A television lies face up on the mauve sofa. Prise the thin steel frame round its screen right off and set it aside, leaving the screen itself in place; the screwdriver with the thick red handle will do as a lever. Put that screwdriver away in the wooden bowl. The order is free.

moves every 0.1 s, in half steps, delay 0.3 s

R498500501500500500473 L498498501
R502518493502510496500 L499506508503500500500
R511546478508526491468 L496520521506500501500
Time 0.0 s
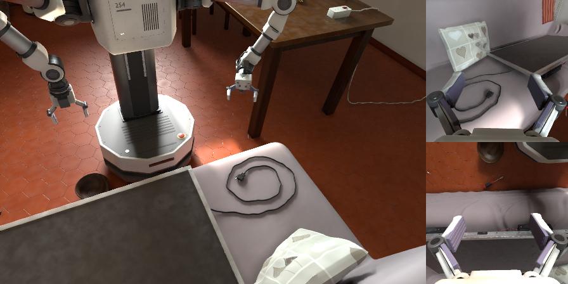C547 R380695453500600500591500542096e343572445 L541693492487510401401507513096e578615555

R517578464513544484500 L493538533511498501500
R520602454517558479500 L492550542516498500500
R516614449518564478500 L489556547518500501500
R509620447520566477500 L486556550518504501500
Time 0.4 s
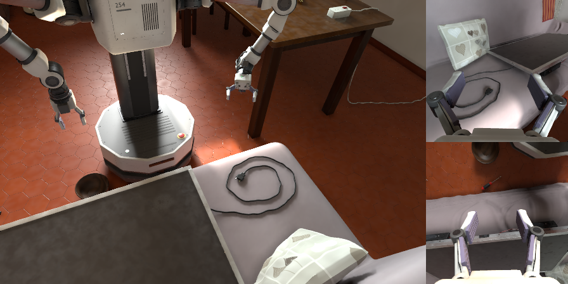C547 R381701450504600504595495532063e344575442 L541695495488512402401506513096e578616556

R503610452518560481500 L485552545517504499500
R496592460516550482500 L487544536514504499500
R493578465516544485500 L488538530514506499500
R487580464519546482500 L486540534514506499500
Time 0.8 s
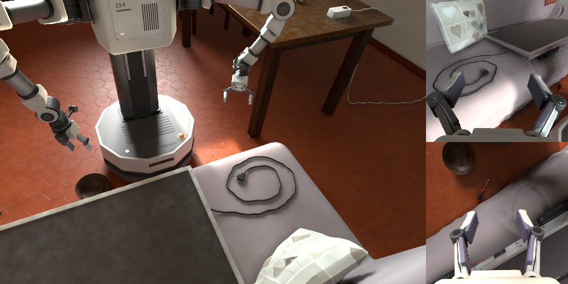C547 R384724440522597512597480487063e351593432 L539707504487524404401504514096e578622559

R482594461525552480500 L483546539516508498500
R476604460531558478500 L478554546519510498500
R473600463537558476500 L475556546519512498500
R472584471541554475500 L473556547519512498500
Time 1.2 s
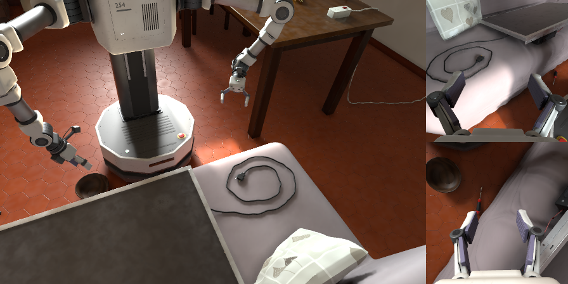C547 R383742432536592515585474454063e354611427 L536716511484534407402503518096e578626560

R474564483547544475500 L473554547519514498500
R478542495548534477500 L475550546517514499500
R483526501545524482500 L479542537514512499500
R490510503531516488500 L483530526510510497500
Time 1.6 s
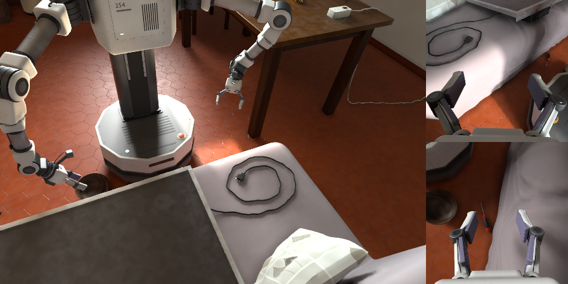C547 R378761426557579522557481420063e356638428 L531727520477545414403502526096e578632558

R497504502515508493500 L492514512506506498500
L498504504
hold
hold
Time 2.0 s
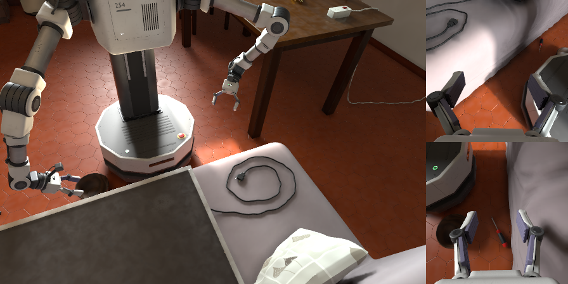C547 R375766425569565533543500410063e356658434 L527735527471553420406501534096e576637555

hold
R498498501
R498496501 L500498503
R497496502
L498498501
L498498501
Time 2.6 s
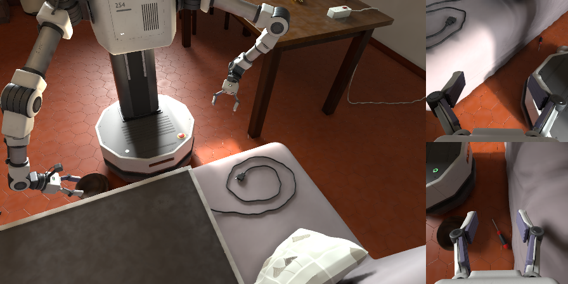C547 R375766425570564533543500410063e356660435 L527735527471553420406500534096e576637555

hold
hold
L500500500
R500504500e503508500 L500506500e500506497
R500512500e503516500 L498512501e499514498
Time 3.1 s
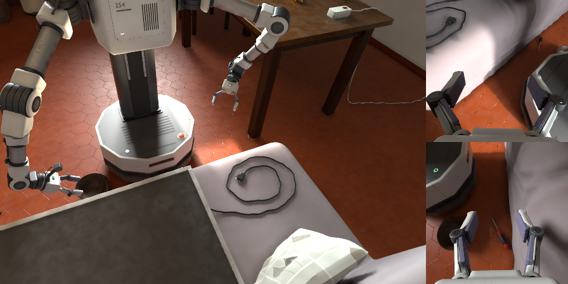C547 R375766426570564533543500410063e356659435 L527735527471553420406500534096e576637555

R501522502e503524500 L498520501e500522500
R501528502e502530499 L498528501e500530500
R498536501e500538500 L501536502e500538500
R498542501e501546502 L501544502e498546494
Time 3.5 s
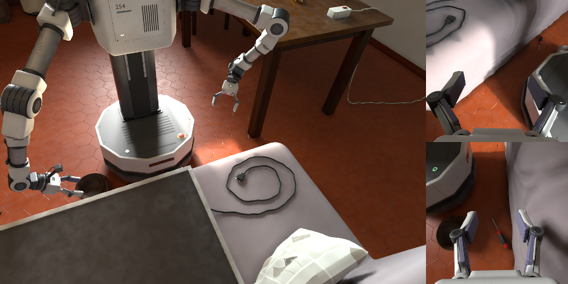C547 R375767426569564533543500410063e356661435 L527737527471553420406500534096e576638555

R498550501e504554505 L500550500e496552485
R500554500e505560506 L498554501e494558482
R502548499e502552503 L498546501e498550491
R501540502e502544499 L498542501e499542498
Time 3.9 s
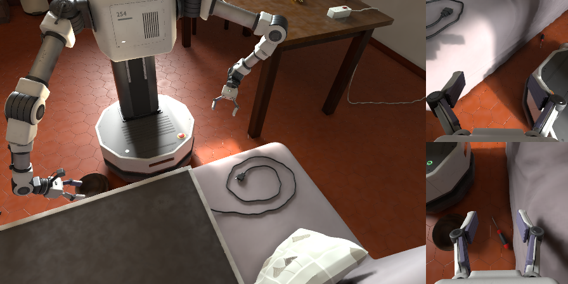C547 R375776426569564533543500410063e356668435 L527745527471553420406500534096e576646555

R501542502e502546499 L500544500e500544497
R498544501e501546502 L500544500e500546497
R498546501e501548502 L500544500e499546498
R498546501e501548502 L500546503e499546498
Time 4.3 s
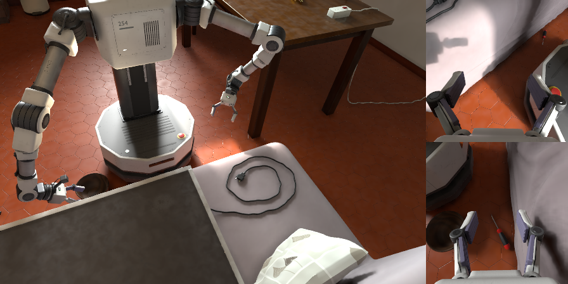C547 R375785426570564533543500410063e356679436 L527755527471553420406500534096e576656553

R500542500e502544499 L501542502e500544500
R500538500e502540499 L500540500e501540502
R500540500e502544499 L500542500e500544500
R501544502e502546499 L498544501e500544500
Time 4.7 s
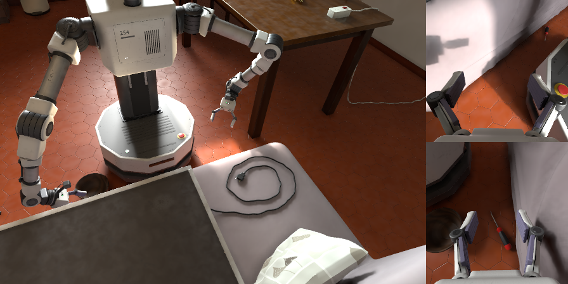C547 R375795426569564533543500410063e356688436 L527764527471553420406500534096e575665553

R501546502e501548502 L498544501e499546498
R500544500e501546502 L500544500e499546498
R498546501e501550502 L500546500e499548496
R498544501e500546500 L500544500e500546500
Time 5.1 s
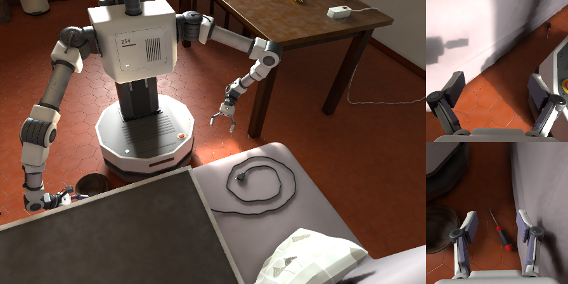C547 R375804426570564533543500410063e356697436 L527773527471553420406500534096e576674553

R500544500e501548502 L500544503e499546498
R500542500e501544502 L500542503e499544498
R501542502e501544502 L500542500e499544498
R500542500e500544500 L500542500e499544498
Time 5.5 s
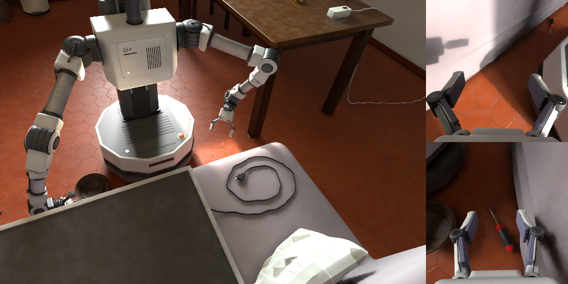C547 R375813426570564533543500410063e356706436 L527782527471553420406500534096e576684553

R500540500e500544500 L500542500e500544500
R498542501e500544500 L498542501e500544500
R500542500e500544500 L500542500e500544500
R500544500e500546500 L500544500e500544500
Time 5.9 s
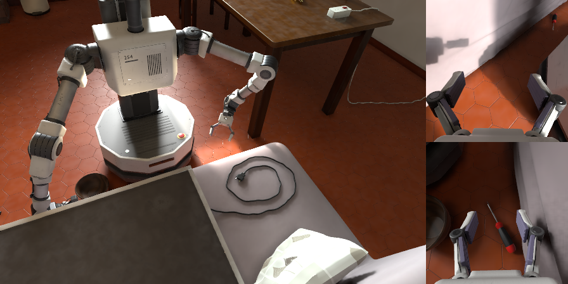C547 R375823426570564533543500410063e356717436 L527792527471553420406500534096e576695553

R500544500e500548500 L500546500e500546500
R500546500e501550502 L498548501e499550498
R500548500e501552502 L501548502e499550496
R501544502e501546502 L500542500e500544500
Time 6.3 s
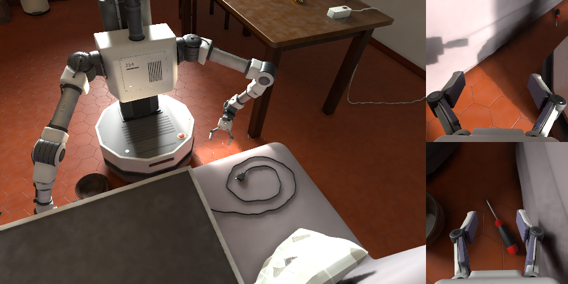C547 R375831426570564533543500410063e356724436 L527800527471553420406500534096e576701553

R500542503e500544500 L500542500e500544500
R500542500e500544500 L498542501e501544502
R500540500e499540498 L500540500e502540506
R500532500e498532494 L500532500e505534516
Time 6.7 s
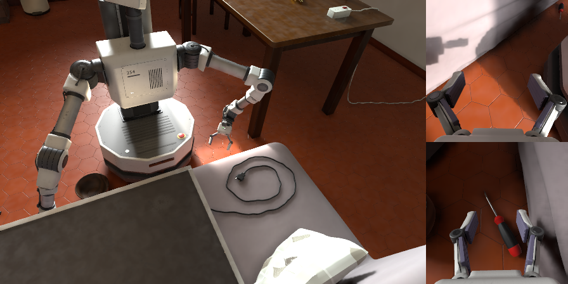C547 R375840426570564533543500410063e356734436 L527810527471553420406500534096e576711553

R500524500e499524496 L500524500e504526512
R499516498e499518498 L500516500e501518504
L501510502
hold
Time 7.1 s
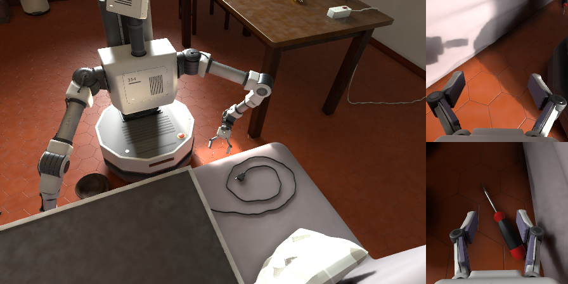C547 R375848426570564533543500410063e356741435 L527817527471553420406500534096e576719554

hold
hold
R504510492501498502497
R505518483501496502500
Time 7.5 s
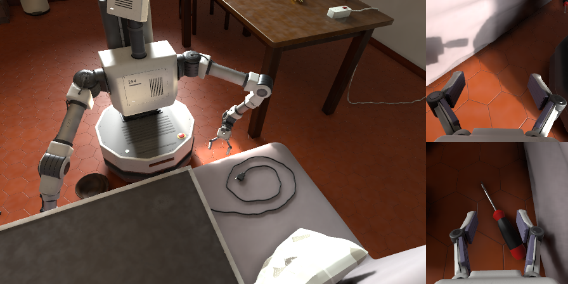C547 R375849426570564533543500410063e356743435 L527819527471553420406500534096e576721555

R506528482500494500500
R504532486
R504532492
R503526498
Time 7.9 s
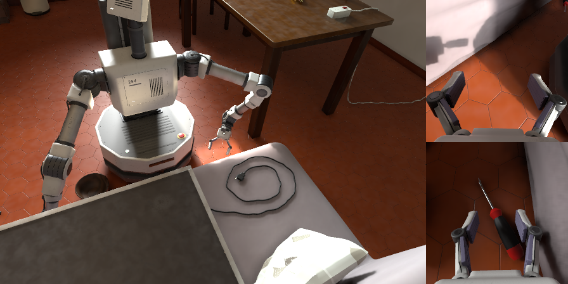C547 R376852423568564535544501410060e357747436 L527819527471553420406500534096e576721555

R501516502
hold
hold
hold
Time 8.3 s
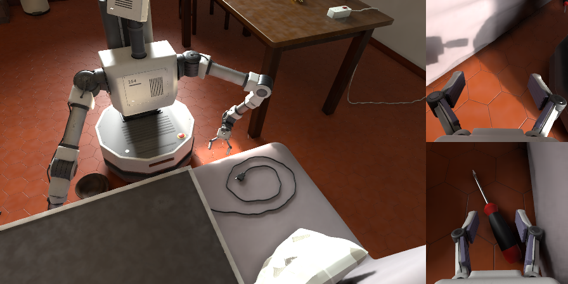C547 R376858422568564535546501411060e358757442 L527819527471553420406500534096e576721555

hold
hold
R502498499
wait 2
R500500500
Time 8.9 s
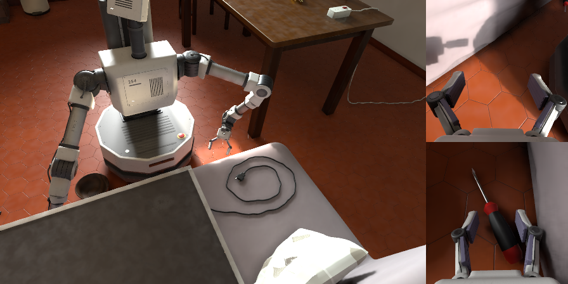C547 R376858422568564535545500411060e358758443 L527819527471553420406500534096e576721555

hold
hold
R500500500
R500506500
R498510501
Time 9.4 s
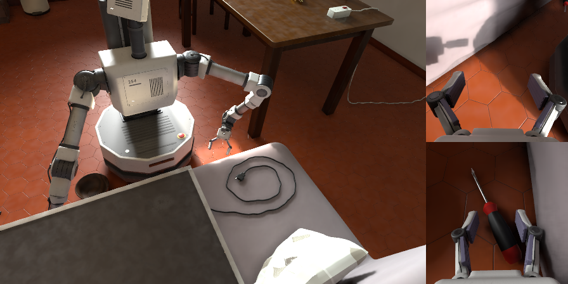C547 R376858422568564535545500411060e358759443 L527819527471553420406500534096e576721555

R500512503
R501510502
R501512502
R500512500
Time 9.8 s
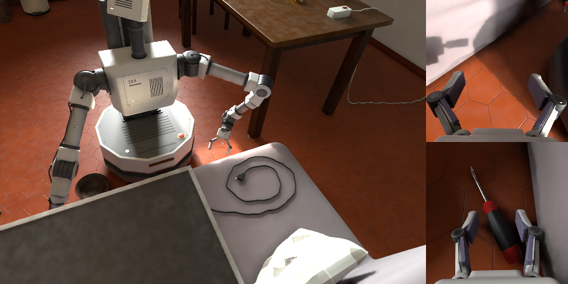C547 R376860422568564535545500411060e357761445 L527819527471553420406500534096e576721555

R498498501
hold
R500498503
hold
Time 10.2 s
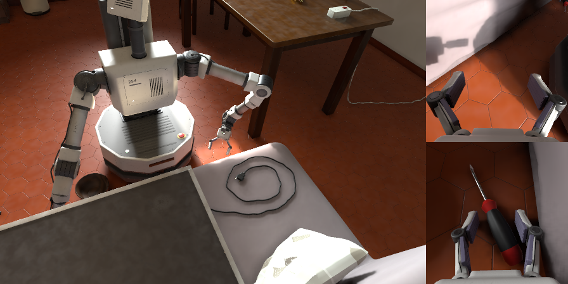C547 R376861422569564535546500411060e356766450 L527819527471553420406500534096e576721555

hold
R500498500
hold
R500496500
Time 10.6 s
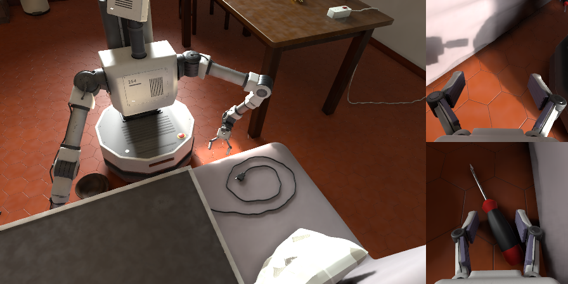C547 R376861422568564535545500411060e357764447 L527819527471553420406500534096e576721555

R500496500500500500460
R500496500500500500460
R501498502500500500460
R501498502500500500460
R501500502500500500490
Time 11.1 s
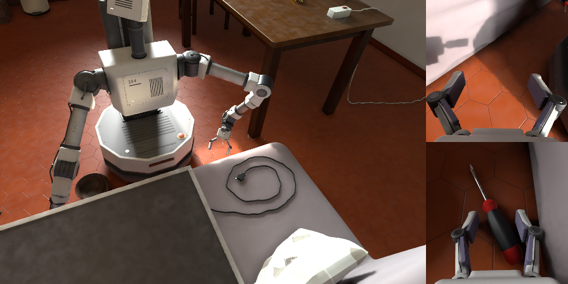C547 R376861422568564535545500411060e357763446 L527819527471553420406500534096e576721555

R501500502500500500490
R501500502500500500490
hold
hold
hold
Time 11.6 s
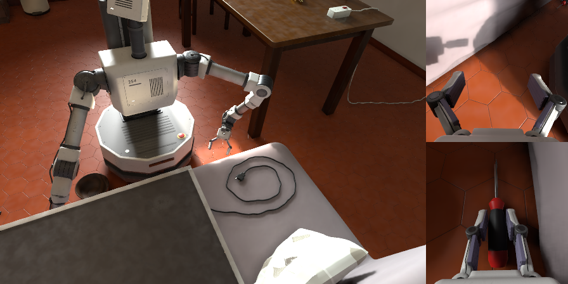C547 R376860422568564535545500411030e357763446 L527819527471553420406500534096e576721555

hold
R498490504
R497476505
R493450511
R491428517
R487404526503500500500
R481392533506506498500
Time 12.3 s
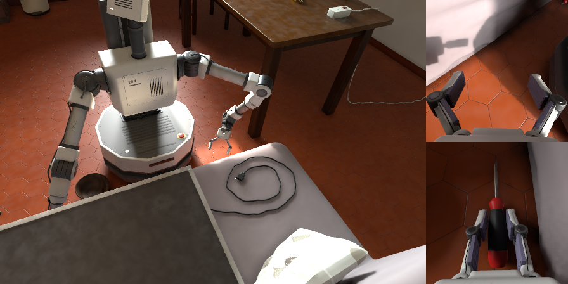C547 R376858423569564534545500411030e358759443 L527819527471553420406500534096e576721555

R468394540511520491500
R459404545517534486500
R456416545524548479500
R458420544527556473500
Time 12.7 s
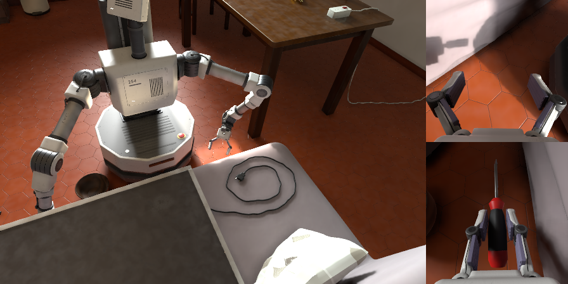C547 R373839428570564532541501409030e352734432 L527819527471553420406500534096e576721555

R466418537529562466500
R480414529529562462500
R494410518526560459500
R503404508524558456500
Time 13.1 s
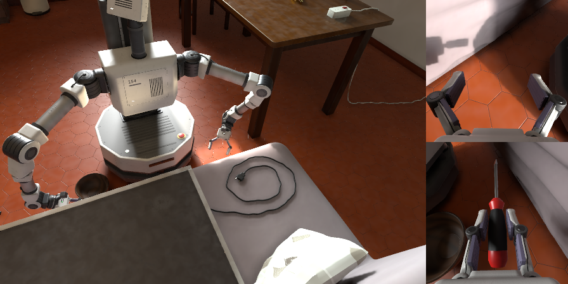C547 R364823437586548514509513401030e332720436 L527819527471553420406500534096e576721555

R515398493521554450500
R526392482520550445500
R538388470519544447500
R547388460516536446500
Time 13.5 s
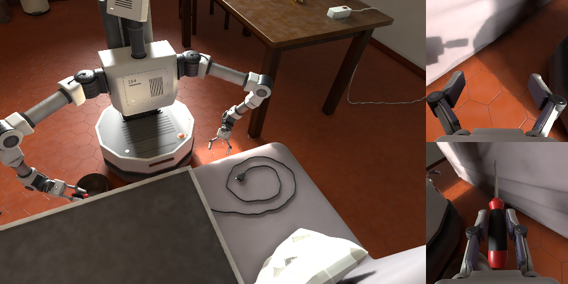C547 R364805440596523483476532409030e314714446 L527819527471553420406500534096e576721555

R562390453513526449500
R571400451511514456500
R571418451507506464500
R562438456504502473500
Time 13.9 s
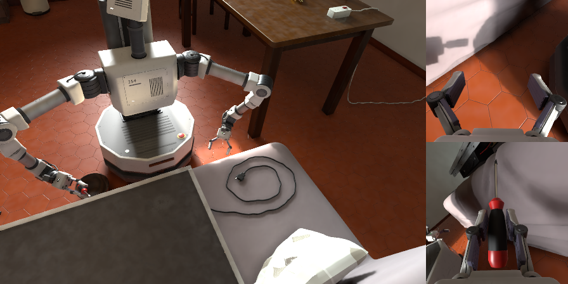C547 R373783433590493457467555423030e309711450 L527819527471553420406500534096e576721555

R544464465502500483500
R525482477
R510494487
R502498496
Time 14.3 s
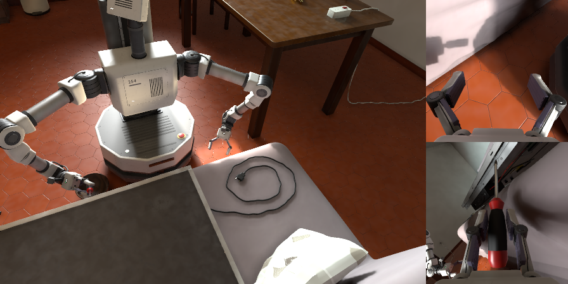C547 R386768424585476453478565427030e321706440 L527819527471553420406500534096e576721555

hold
hold
R500498497
R502500493
R504500492
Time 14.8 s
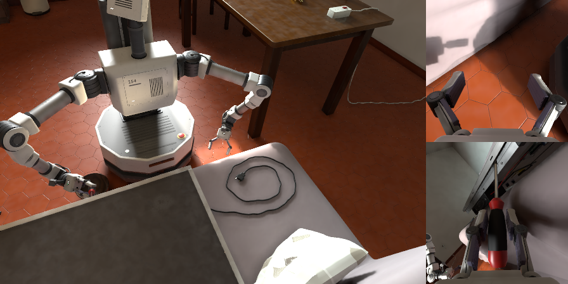C547 R389767422584474453479565427030e326705437 L527819527471553420406500534096e576721555

R505500491
R505500491
R504500489
R504500489
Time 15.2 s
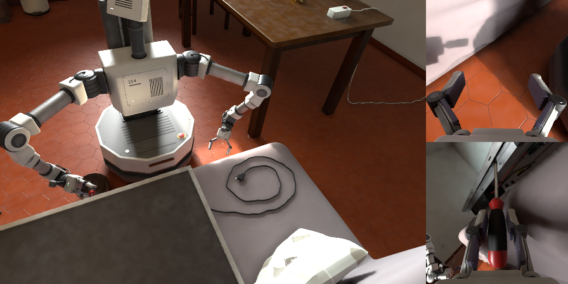C547 R389768421584474453479565427030e328705436 L527819527471553420406500534096e576721555

R505500491
R505502491
R498498501
hold
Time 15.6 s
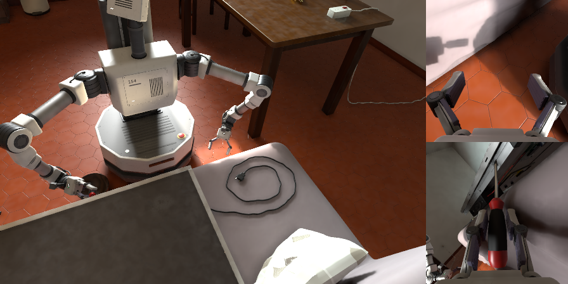C547 R390768418584474453479565427030e330705435 L527819527471553420406500534096e576721555

R498498504
hold
hold
hold
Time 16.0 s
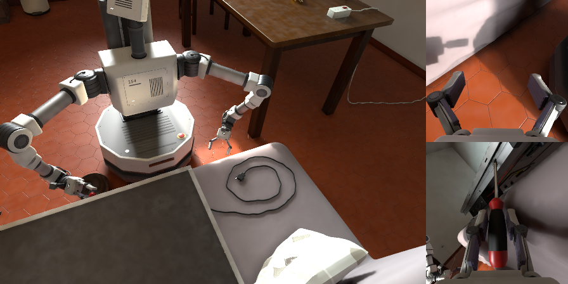C547 R390768418584474453479565427030e330705435 L527819527471553420406500534096e576721555

R497498505
R496496508
R498496507
hold
hold
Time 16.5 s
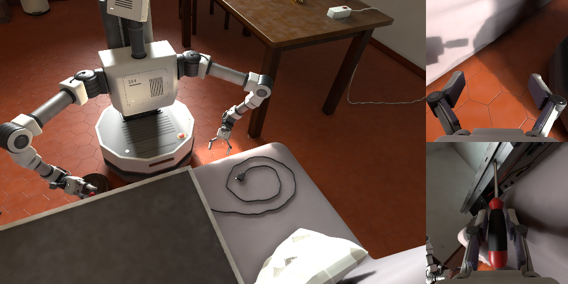C547 R390768419584475453479565427030e330705435 L527819527471553420406500534096e576721555

hold
R498494501
R500490500
R500486500
R502484499
R500484500
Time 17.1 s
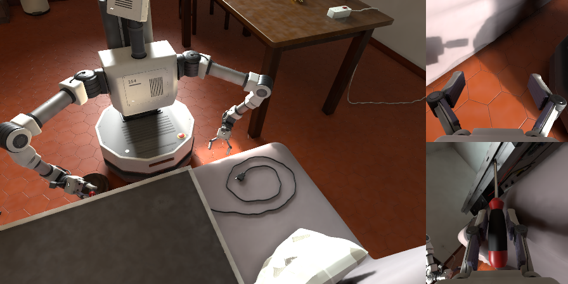C547 R390767420584475453479565427030e329705436 L527819527471553420406500534096e576721555

R498500501
hold
hold
hold
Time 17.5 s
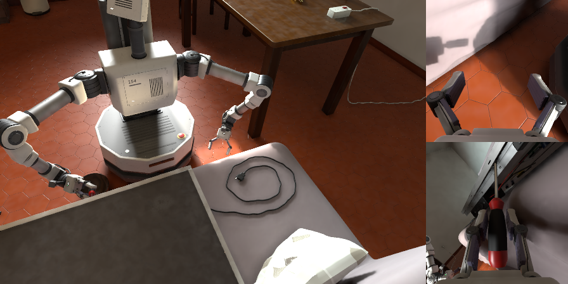C547 R390765419584476452478566428030e326703438 L527819527471553420406500534096e576721555

hold
hold
R502498499
R502494499
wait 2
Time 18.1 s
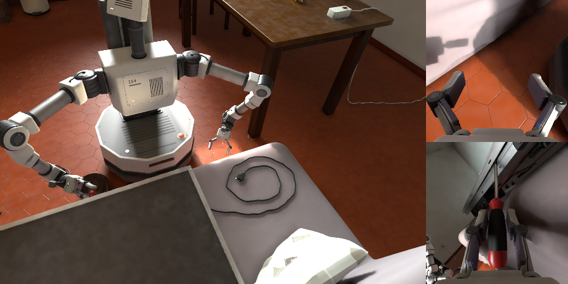C547 R390766419584474453479565427030e327704437 L527819527471553420406500534096e576721555

hold
R500496497499500498500
R500494497
R502494496
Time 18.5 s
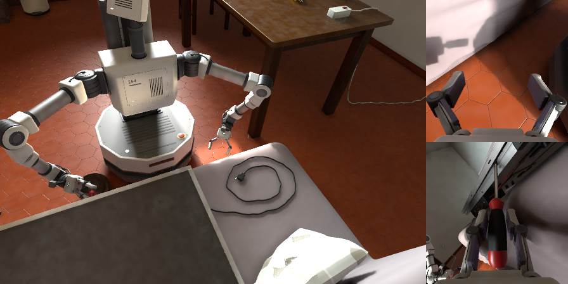C547 R390766419585475453479565427030e327703437 L527819527471553420406500534096e576721555

R502492496
hold
R502492496497508505500
R503492495493514511500
